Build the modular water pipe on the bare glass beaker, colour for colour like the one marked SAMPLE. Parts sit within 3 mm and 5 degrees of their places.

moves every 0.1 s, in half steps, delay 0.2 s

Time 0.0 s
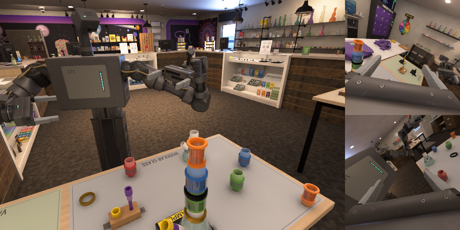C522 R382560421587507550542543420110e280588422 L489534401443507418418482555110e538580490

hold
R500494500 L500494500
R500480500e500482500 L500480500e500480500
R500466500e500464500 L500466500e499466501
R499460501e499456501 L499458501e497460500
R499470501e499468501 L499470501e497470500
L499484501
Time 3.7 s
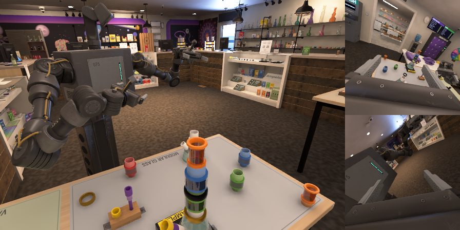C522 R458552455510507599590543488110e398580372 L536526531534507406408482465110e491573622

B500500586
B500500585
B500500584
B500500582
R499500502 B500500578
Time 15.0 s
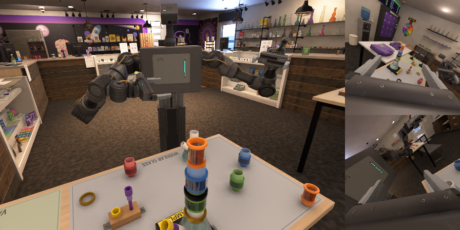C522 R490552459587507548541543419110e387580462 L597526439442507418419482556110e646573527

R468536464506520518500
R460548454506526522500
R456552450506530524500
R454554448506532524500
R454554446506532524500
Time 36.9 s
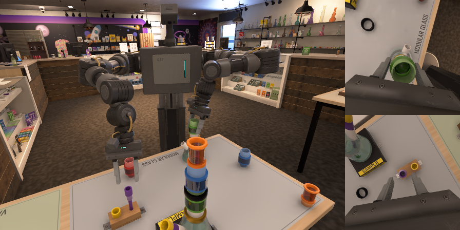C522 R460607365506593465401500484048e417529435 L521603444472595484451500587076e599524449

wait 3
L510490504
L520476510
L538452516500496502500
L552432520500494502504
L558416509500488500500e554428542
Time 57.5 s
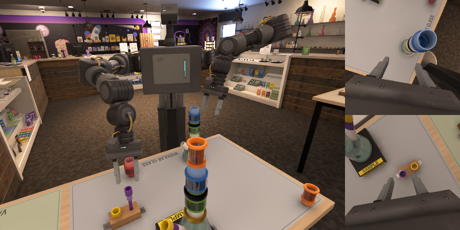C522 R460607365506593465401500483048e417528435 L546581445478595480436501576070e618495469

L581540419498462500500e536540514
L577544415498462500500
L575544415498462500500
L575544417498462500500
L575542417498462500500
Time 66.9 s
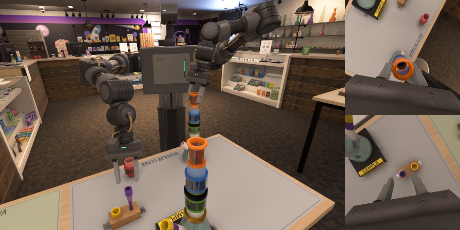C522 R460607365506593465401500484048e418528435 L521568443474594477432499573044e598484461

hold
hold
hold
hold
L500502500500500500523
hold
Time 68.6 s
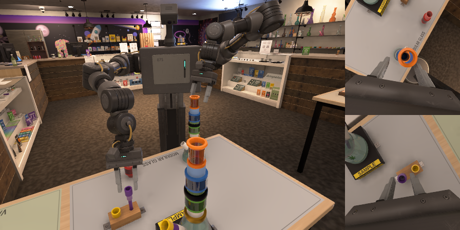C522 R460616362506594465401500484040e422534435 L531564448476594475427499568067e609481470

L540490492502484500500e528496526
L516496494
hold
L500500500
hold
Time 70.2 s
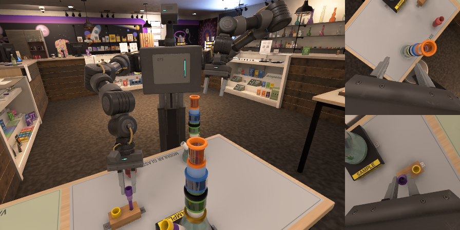C522 R460615362506593465401500483023e422534435 L543560447479594473418498557067e617480477

R500452502
R500444502500498498500
R502442504500496494500
R510444520500492488500e460460508
R518452542502488484500e438470513
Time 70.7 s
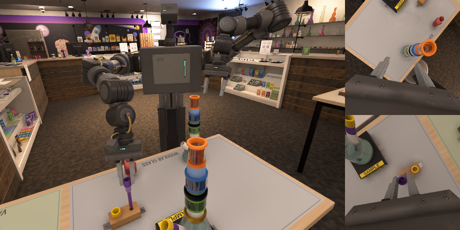C522 R461602363509593465402503482023e419527435 L544560447479594473418498557067e617480477

R529470574502484478500e416490519
R537484596502482472500
R541496610502480470500
R543498612502480470500
R545500614502478470500
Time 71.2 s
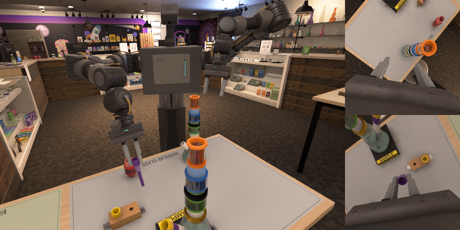C522 R469596384533589469408523468023e399525440 L543560447479594473418498557067e617481477

R545500612502478470500
R545498614502478470500
R545498616502480468500
R545498616502480468500e450542534
R543498612502480470500
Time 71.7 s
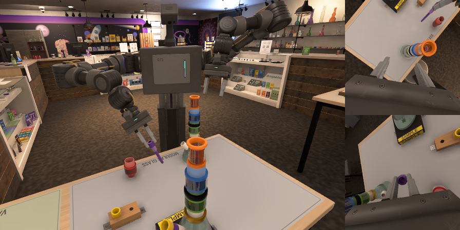C522 R479596409556579477422542455023e382535448 L543560447479594473418498557067e617481477

R539496606502480472500
R535498596502482474500
R527498570500486480500
R518498546500490488500
R508498520
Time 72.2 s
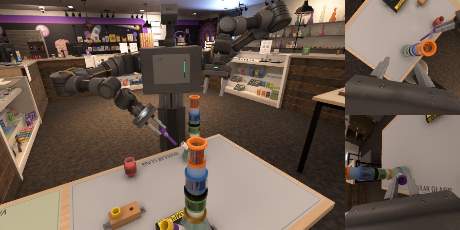C522 R487595434575565487440558445023e374545455 L543560447479594473418498557067e617481477

hold
hold
hold
R500500502500500498500
hold
hold
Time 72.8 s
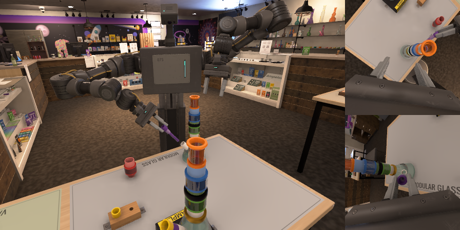C522 R488595436577563489443559443023e374546455 L543560447479594473418498557067e617481477

hold
R506500496
R514500492
R520506492
R522514498
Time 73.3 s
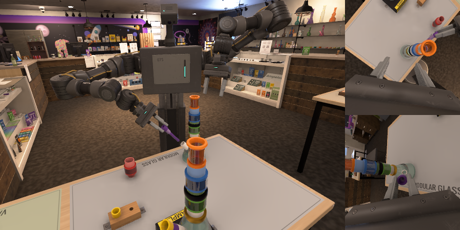C522 R490595435577563489443560443023e375547455 L543560447479594473418498557067e617481477

R524524504
R526530508
R530540508
R538546510
R542552512e538538488
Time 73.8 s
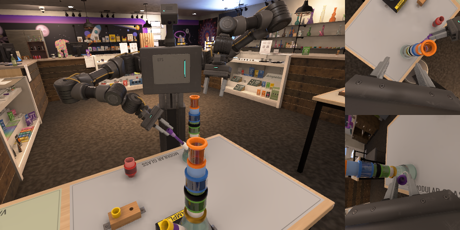C522 R497603436577563489443560443023e381552452 L543560447479594473418498557067e617481477

R542552512
R536544510
R530538510
R524528508
R520522508500500500500
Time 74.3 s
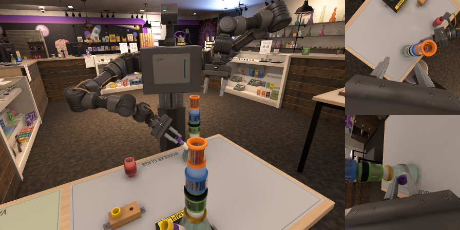C522 R505613439577563489443560443023e390561450 L543560447479594473418498557067e617480477

R512512506
R506504504
R502500502
hold
hold
R502500502500500500518
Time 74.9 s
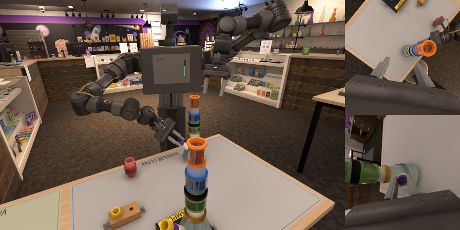C522 R508616439577563489443560444023e392564450 L543560447479594473418498557067e617480477

hold
hold
hold
hold
hold
hold
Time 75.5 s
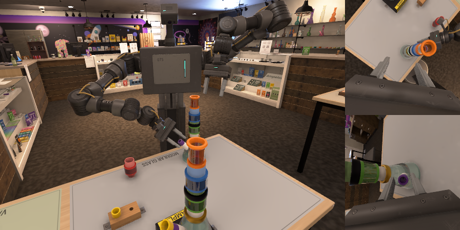C522 R508617440577563489443560444041e392564450 L543560447479594473418498557067e617480477

hold
R490496506500500502500
R476494512500502504511
R452492516500506508500
R432492507500510512500
R422496473500514516500
R425504435500516520500
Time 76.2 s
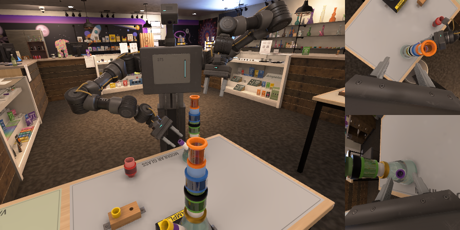C522 R500615442573567486438557446052e386561452 L543560447479594473418498557067e617480477

R433512407500518524500e492450488
R441514397502518524500e510450480
R445514395500518524500
R443514395500518524500
R443514397500518524500
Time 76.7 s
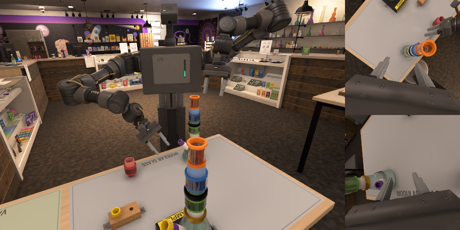C522 R482618418555580475420542458052e384550450 L544560447479594473418498557067e617480477

R441512393500518524500
R441514395500518524500
R443512395500518524500
R443514397500518524500
R443512397498518524500
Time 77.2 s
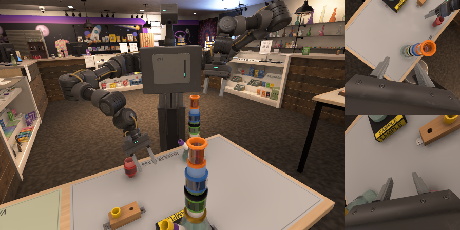C522 R469621394536588469408526470052e392544444 L543560447479594473418498557067e617480477

R441512397498518524500
R441510395498520524500
R445512403500518522500
R453510414500516520500
R467506438498510516500
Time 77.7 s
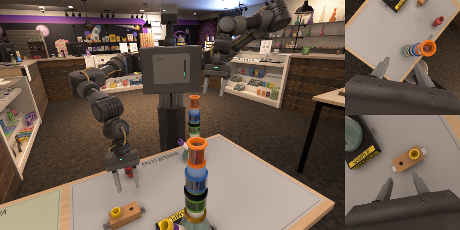C522 R454624369513593466401508485052e408541438 L543560447479594473418498557067e617480477

R478502460498506510500
R490502482
R496502494498502502500
hold
R500500500
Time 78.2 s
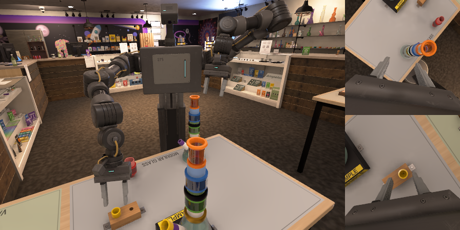C522 R449625359504593465400500490052e419541436 L543560447479594473418498557067e617480477

hold
hold
R500514496500500500492
R498530490
R500540486
R502536486
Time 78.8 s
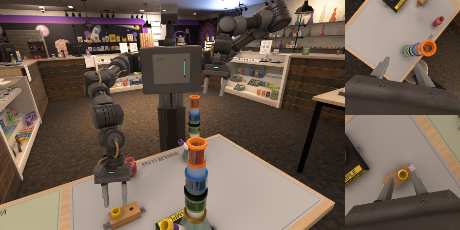C522 R449628358503593464400500490044e421543436 L543560447479594473418498557067e617480477

R500522492
hold
hold
hold
R500500500
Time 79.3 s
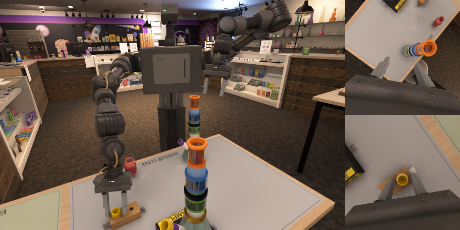C522 R449633357504593464400500490044e426547436 L543560447479594473418498557067e617480477

hold
hold
hold
R500500500500500500476
hold
R500500500
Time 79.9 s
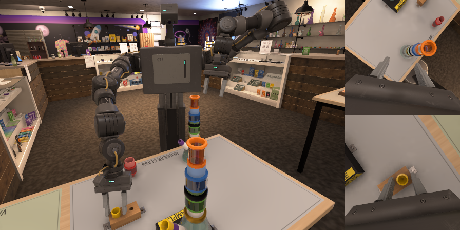C522 R449633356504593464400500490040e426547436 L543560447479594473418498557067e617480477

hold
hold
hold
R500492500500500500490
R500484500
R500472500
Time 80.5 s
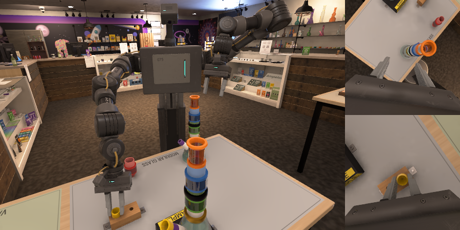C522 R449632356503593464400500490028e426547436 L543560447479594473418498557067e617480477

R500464500
R500452500500498498500
R502444504500496494500
R514442524500492488500
R528446548502488484500e418464511
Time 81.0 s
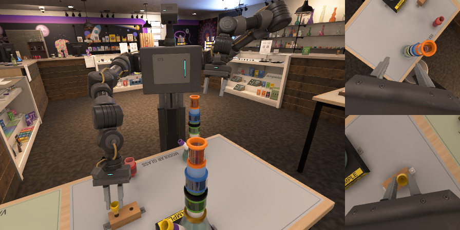C522 R449623357505593464401502489028e421540435 L543560447479594473418498557067e617480477

R543462576500484480500e404478519
R555476599500480476500
R561484609500480474500
R561488611502480474500
R561490611502480474500
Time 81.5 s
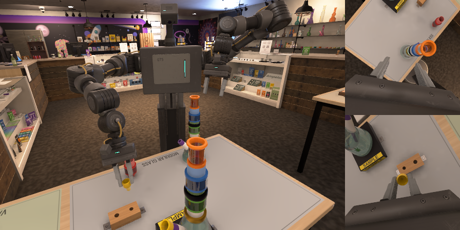C522 R461613378528590466405520474028e399537440 L543560447479594473418498557067e617480477

R561490611502480474500
R561488613502480472500
R561488613500480472500
R561488613500482474500e464528526
R561488613500482474500e474528522
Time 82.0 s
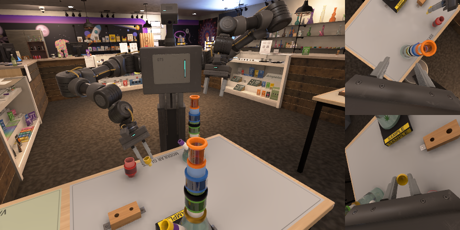C522 R475610403550582472416538461028e385543448 L543560447479594473418498557067e617480477

R561486611502480474500
R559488611502480474500
R555486605500482476500
R549488594500484478500
R537490570500488484500
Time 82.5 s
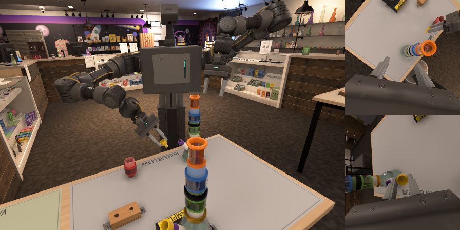C522 R489607431570569482433554449028e380552453 L543560447479594473418498557067e617480477

R524494544500492488500
R512496520
R504500506500498498500
hold
R500500500
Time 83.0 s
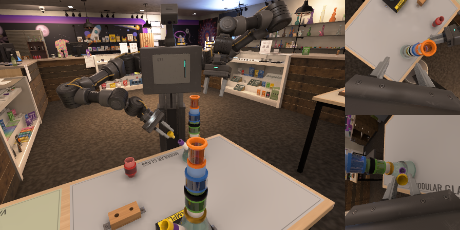C522 R495605441577563487442560445028e379557455 L543560447479594473418498557067e617480477

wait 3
R508498490
R518500480502498500500
R526506480502498502500
R530516488
R528524496e528514488
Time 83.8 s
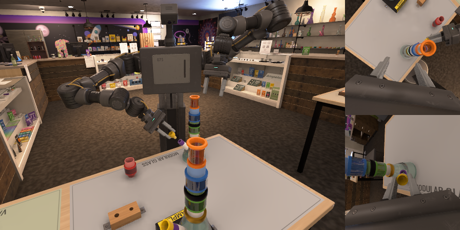C522 R498606438576563488442560445028e383556452 L543560447479594473418498557067e617480477

R524526504e524516492
R518524506
R516520506
hold
R504504502
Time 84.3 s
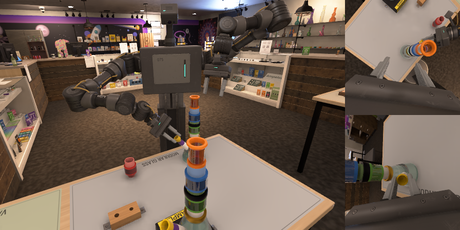C522 R504612438576564488442560445028e389560450 L543560447479594473418498557067e617480477

hold
hold
R500500500500500500517
hold
hold
hold
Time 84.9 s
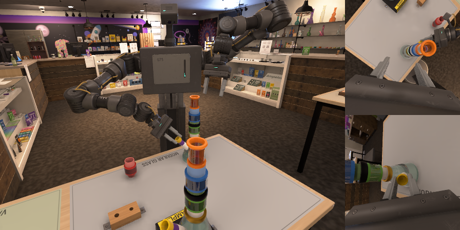C522 R504612438576564488441560445037e389561450 L543560447479594473418498557067e617480477

hold
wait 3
R492496506
R482492514
R464484526
R450472536
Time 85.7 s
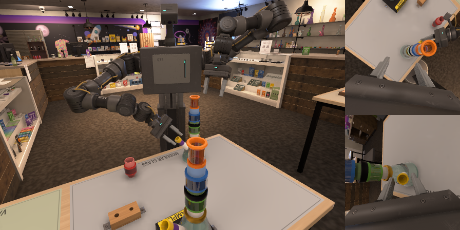C522 R502611440576564488441560445045e387561451 L544560447479594473418498557067e617480477

R442452541
R442434541
R446420538
R454412532
R462416526e464424514
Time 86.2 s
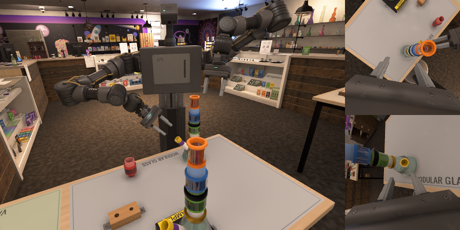C522 R489599449576564488441559445045e374551457 L543560447479594473418498557067e617480477

R468426520e470428514
R478446514
R486466508
R494484506
hold
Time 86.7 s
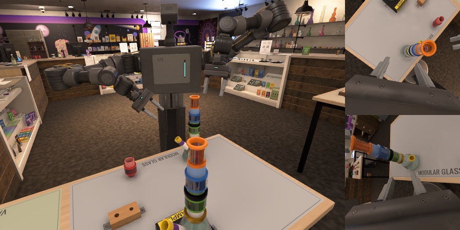C522 R482582454576564488441559445045e367537460 L543560447479594473418498557067e617481477

hold
hold
hold
hold
hold
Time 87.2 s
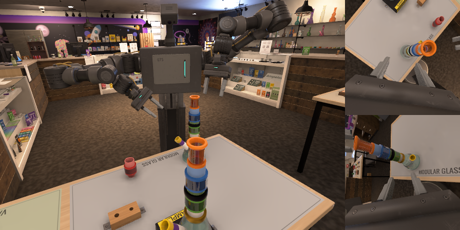C522 R482582454576564488441560445045e366536460 L543560447479594473418498557067e617480477

hold
hold
hold
R500500500
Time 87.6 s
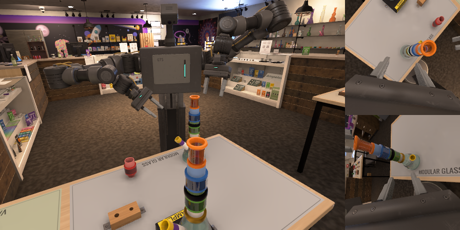C522 R482582454576564488441560445045e366536460 L543560447479594473418498557067e617480477

done
